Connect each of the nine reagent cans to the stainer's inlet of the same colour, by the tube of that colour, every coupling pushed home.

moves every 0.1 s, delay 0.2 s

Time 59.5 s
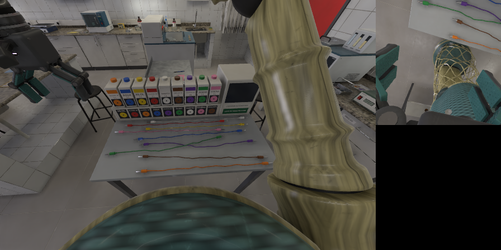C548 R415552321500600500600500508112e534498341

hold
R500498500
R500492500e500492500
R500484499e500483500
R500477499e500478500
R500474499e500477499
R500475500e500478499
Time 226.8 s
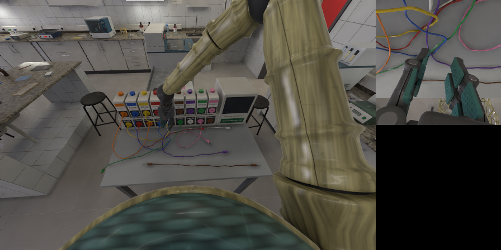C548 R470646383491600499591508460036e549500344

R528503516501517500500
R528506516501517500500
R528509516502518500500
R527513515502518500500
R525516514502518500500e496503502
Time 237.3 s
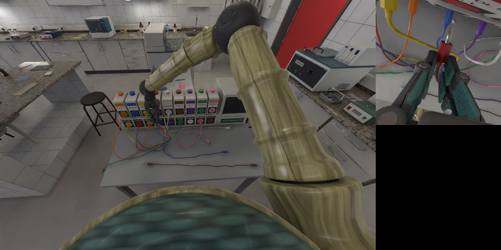C548 R445650398500600498600500507015e531521355

hold
R500500501
R500500505
R499500509
R499500511501500500500
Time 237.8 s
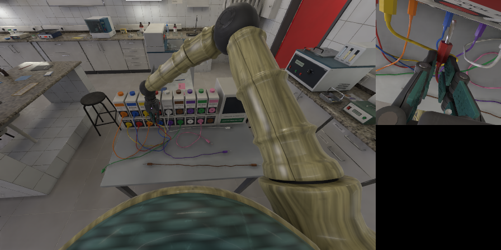C548 R445650399500600499600500507015e531521355

R499501512
R499501511502500500500e501506503
R500500509503500501500e501502501
R500500505508500501500e495489494
R500501503512500501500e487479487
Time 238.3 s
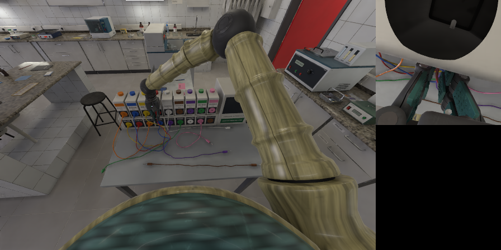C548 R444651405500600502600500507015e531524356

R499501502514500501500
R499500503514500501500
R499498508509500500500
R499497513504500500500
R499496520e503506505
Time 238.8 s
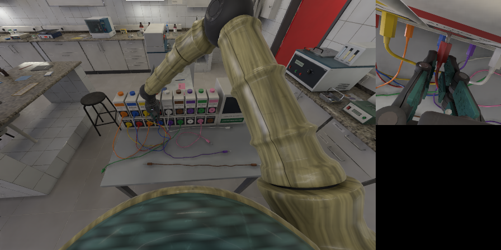C548 R444652405499598520600500507015e522514349

R499497525
R499498521
hold
R499498514
hold
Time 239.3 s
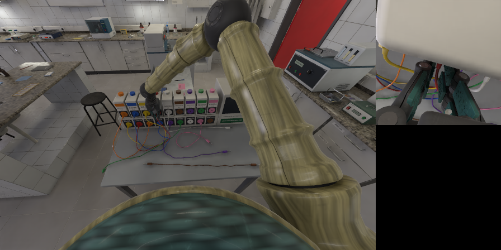C548 R444652410499598519600499507014e524518352

hold
R499498508
R500498503
R500498501
R500498500502500500518
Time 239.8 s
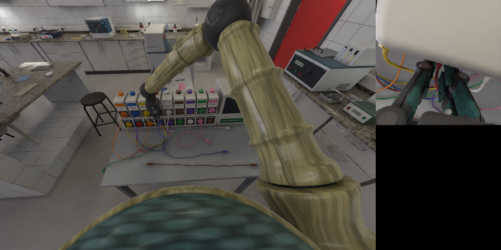C548 R444652409499598520600500507014e524517351

R500497500502500500500
R500498500
hold
R500498499
R501488494
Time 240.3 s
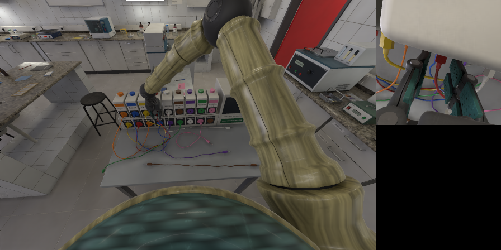C548 R444651409498598522600500507033e523515350

R501477486500501500500
R503472472499505501500e506472484
R507475463499510502512e507468480
R522484469498514502500
R539493481497517502500
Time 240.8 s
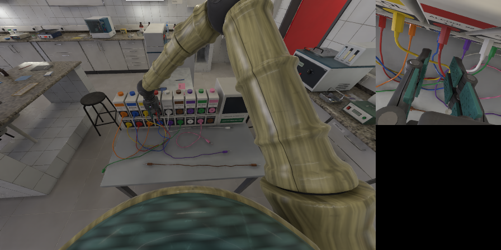C548 R446640398498598522600502500036e525503342

R548500494497518503500
R551505502498518504500e527490498
R550508505498518503500e528494501
R549508506498518503500e525495501
R549509506499518503500e522496500
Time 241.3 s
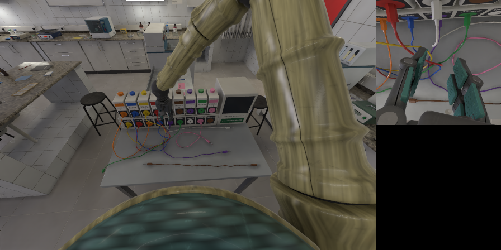C548 R473641395499598518593507464045e537493338

R549511506499518503500e520497500
R548513506499518503500e518498500
R548513507500517503500e516499500
R548514506500517503500e516500501
R547514505500518503500e515501501
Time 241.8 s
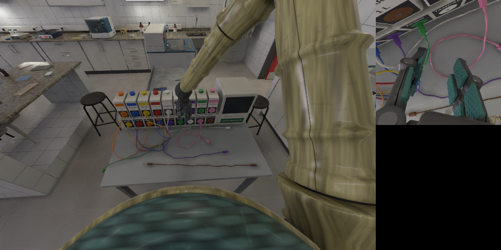C548 R498647398498598517577512437045e548492338

R548514506501518503500e513501501
R548514506501517503500
R547513506501517503500
R548514506501518503500
R548514506502518503500
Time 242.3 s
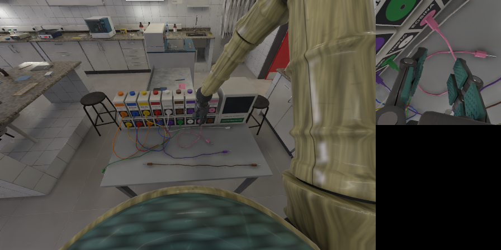C548 R527655402498598519548518414045e557493339

R548514506502517502500
R548513506502517502500e514507505
R547513506502517502500e515509506
R547515507503517502500e512510506
R547517508503518502500e510513508
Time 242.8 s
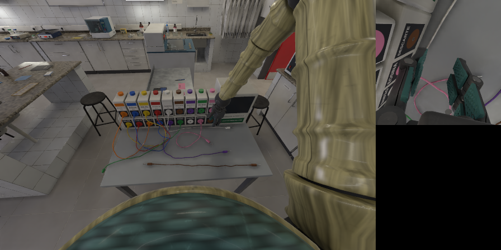C548 R551662405499597523519522404045e565497342

R544519510503518502500e507517511
R538522513503516502500e504520514
R524523513502510501500e502522514
R510519512
R502510507
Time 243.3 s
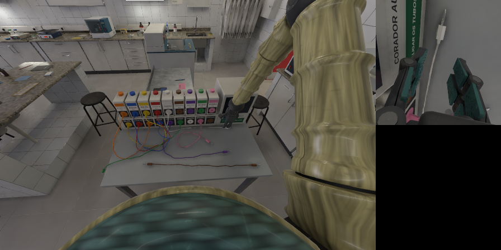C548 R572674411502596527490527404045e571507348

hold
R499499500
hold
hold
hold
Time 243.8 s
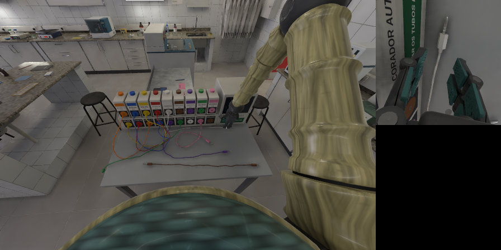C548 R573676413503596527490527404045e571510350

R500507501500497499483
R500515503500495499500
R501519504500494499500
R502519504500494499500
R501518504
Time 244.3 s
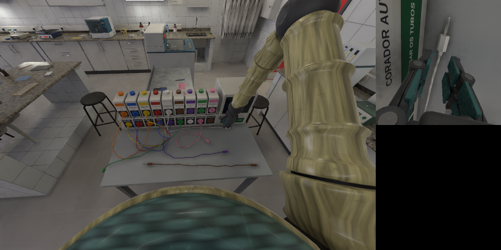C548 R573682414502596527496527404028e571515352

R500516504
R499512503
R499507503
R500503501
R500501500500500500472
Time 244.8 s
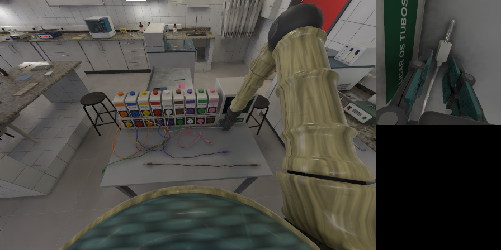C548 R573689417502596527499527404028e571522356

hold
hold
hold
hold
hold
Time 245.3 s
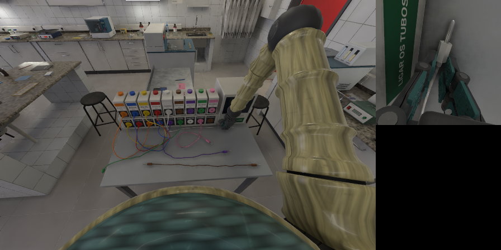C548 R573689417502596527499527404015e571522356

R500492498
R500482496500499500500
R500472490499494500500
R500468483498488499500
R500470478497484499500
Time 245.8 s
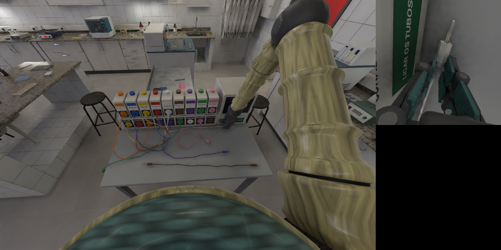C548 R574681413500596527505527404015e574516352

R498475477497483500500e541479477
R491479477497482500500e537484479
R483482479497482499500e526487483
R475487483496482498500e516492489
R469491487496482498500
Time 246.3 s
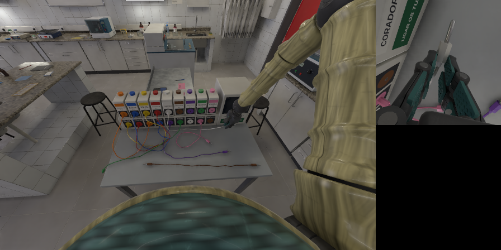C548 R568669401494598521537522410015e589504342

R467495490497482499500
R466498492497482499500
R466499494497482498500e501507505
R466500495498482498500e499508506
R466500495498482498500
